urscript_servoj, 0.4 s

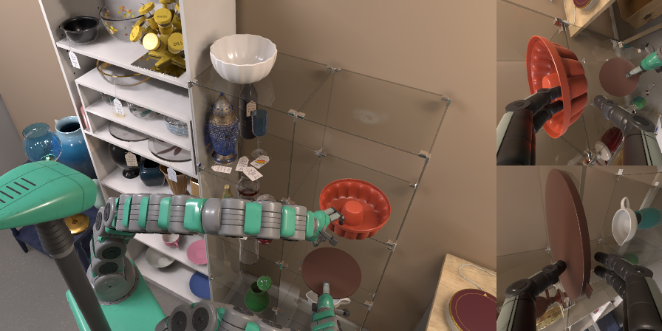R joints 11 15 28 28 53 11 28, 680 -232 -1, 62 63 -47, -32 -34 -88, 41, tips 0 -28 145, 12 30 147, -12 30 147. L joints -16 10 -22 8 -1 26 55, 630 -244 411, 74 5 -67, -67 -4 -75, 44, tips 0 31 146, 12 -30 147, -12 -30 147. Camera -35 -757 1398, 42 60 -68, 82 -57 0
servoj([0.1941, 0.2681, 0.4929, 0.4855, 0.9272, 0.1879, 0.4961]) # right
rq_move(173) # right
set_thumb([0.000, -0.028, 0.145]) # right
set_index([0.012, 0.030, 0.147]) # right
set_middle([-0.012, 0.030, 0.147]) # right
servoj([-0.2740, 0.1692, -0.3794, 0.1404, -0.0150, 0.4546, 0.9640]) # left
rq_move(167) # left
set_thumb([0.000, 0.031, 0.146]) # left
set_index([0.012, -0.030, 0.147]) # left
set_middle([-0.012, -0.030, 0.147]) # left

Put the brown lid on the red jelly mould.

servoj([0.1999, 0.2647, 0.4848, 0.4864, 0.9285, 0.1890, 0.5093]) # right
rq_move(166) # right
set_thumb([0.000, -0.031, 0.145]) # right
servoj([-0.2544, 0.1883, -0.3624, 0.0956, -0.0525, 0.4967, 0.9323]) # left
